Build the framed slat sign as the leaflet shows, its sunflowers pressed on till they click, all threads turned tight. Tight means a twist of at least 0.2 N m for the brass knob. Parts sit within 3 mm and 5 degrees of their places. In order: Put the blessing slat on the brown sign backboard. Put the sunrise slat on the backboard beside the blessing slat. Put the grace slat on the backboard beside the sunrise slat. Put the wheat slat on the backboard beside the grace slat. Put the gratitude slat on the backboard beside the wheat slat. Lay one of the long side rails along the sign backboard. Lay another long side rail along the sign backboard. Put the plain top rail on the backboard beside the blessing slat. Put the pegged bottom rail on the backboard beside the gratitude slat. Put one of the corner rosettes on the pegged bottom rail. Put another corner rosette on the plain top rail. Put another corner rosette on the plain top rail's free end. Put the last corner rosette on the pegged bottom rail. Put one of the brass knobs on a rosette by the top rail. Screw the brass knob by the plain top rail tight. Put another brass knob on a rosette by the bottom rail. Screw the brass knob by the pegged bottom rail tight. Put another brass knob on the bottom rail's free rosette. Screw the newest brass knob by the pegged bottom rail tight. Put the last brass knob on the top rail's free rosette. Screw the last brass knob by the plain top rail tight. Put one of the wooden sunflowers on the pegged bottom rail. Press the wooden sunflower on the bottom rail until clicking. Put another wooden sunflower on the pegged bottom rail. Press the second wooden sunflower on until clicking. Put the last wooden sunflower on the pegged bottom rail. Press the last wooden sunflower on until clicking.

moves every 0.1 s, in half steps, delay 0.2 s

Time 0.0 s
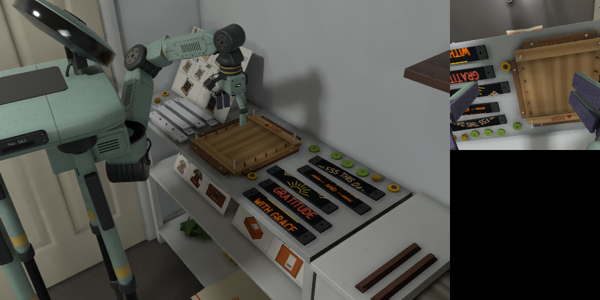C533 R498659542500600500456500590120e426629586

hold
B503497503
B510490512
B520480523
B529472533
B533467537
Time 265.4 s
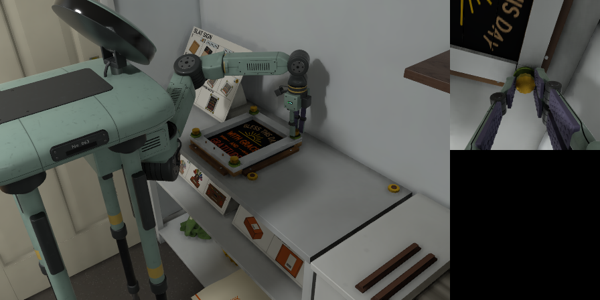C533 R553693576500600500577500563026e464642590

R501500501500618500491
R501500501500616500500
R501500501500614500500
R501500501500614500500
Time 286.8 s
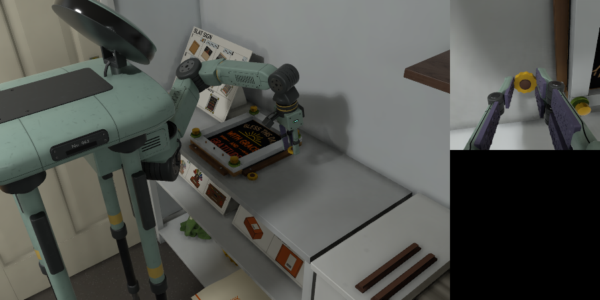C533 R540687542516599507462500592030e461646592

R388500539500508503500
R391500536500508503500e377516506
R390502529500508503500e367504493
R386502522500508503500e356496478
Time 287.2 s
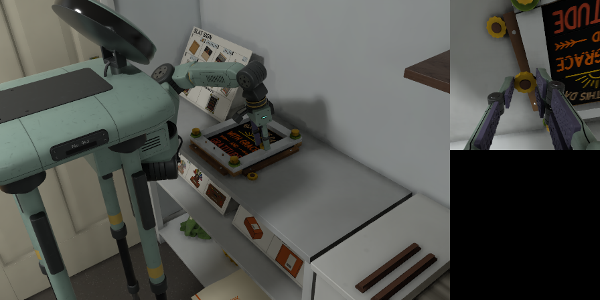C533 R518687549516599506467499594030e437651596

R386504511499508501500e361504469
R395510502497506503500e382526471
R418524497500506503500e414538479
R448534497500504503500
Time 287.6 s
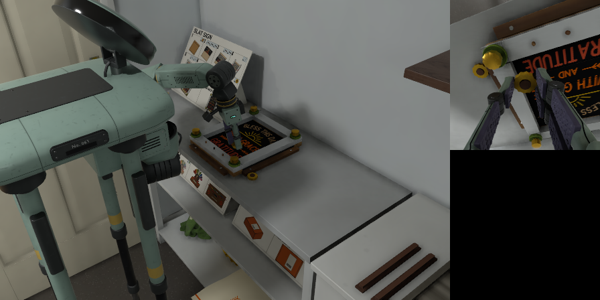C533 R495688551516599505472499596030e409653590

R475526499
R492510500499502501500
hold
hold
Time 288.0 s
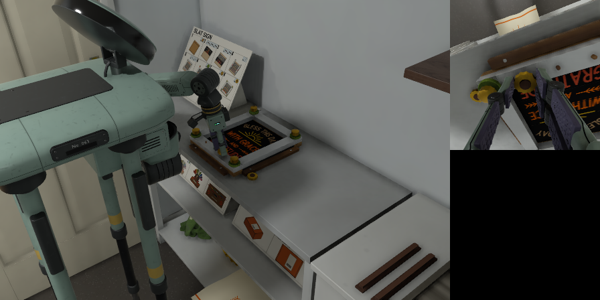C533 R488693551515599505474499596030e402659588

R501506501
R503510503
R503508503
hold
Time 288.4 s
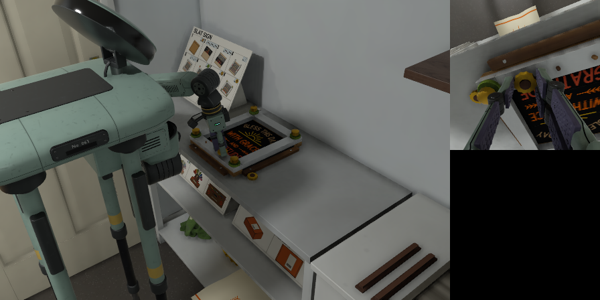C533 R488694551515599505474499597030e402660588

R500500500
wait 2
R500500500500500500510
R500500500500500500507
hold
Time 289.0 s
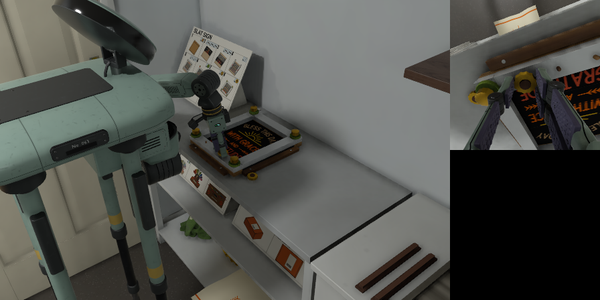C533 R488694551515599505474499597031e402660588

hold
R500500500498500504500
R503496500495500513500
R504494502495500518500e528460504
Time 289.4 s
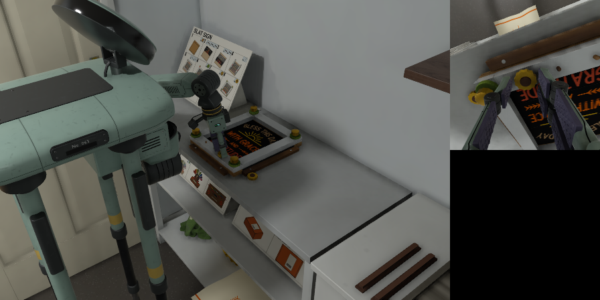C533 R488694551514599504474499597038e403660588

R504494502495500521500e526440495
R503496500497500517500e516442491
R501498499497500508500
hold
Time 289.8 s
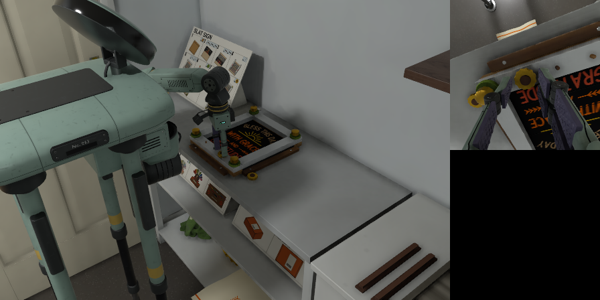C533 R489693551501600501474500597038e408650588

R500500500
R500500500500500500471
hold
hold
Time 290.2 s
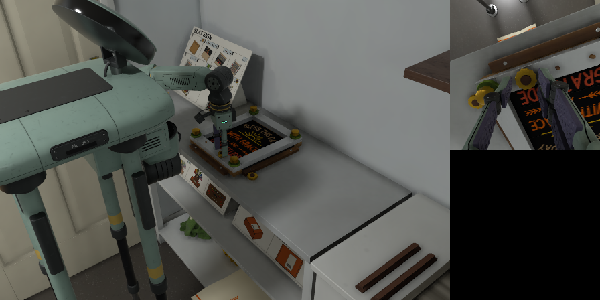C533 R489693551500600500474500597038e408649588

hold
hold
hold
hold
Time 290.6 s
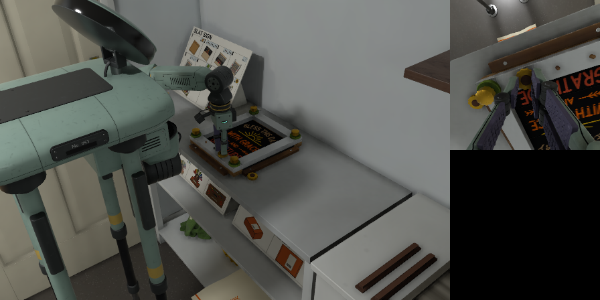C533 R489693551500600500474500597009e408649588

hold
R500502500
R500508500
R500512500
R500514500
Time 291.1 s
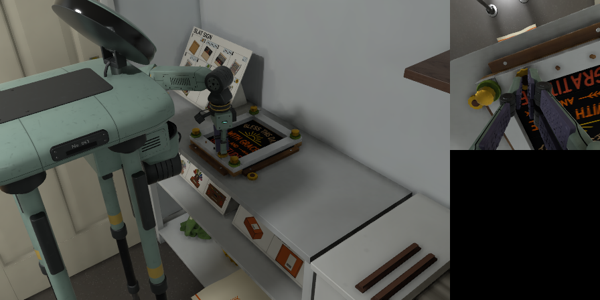C533 R489694551500600500474500597007e408649588

R500516500
R500522500
R500522500
hold
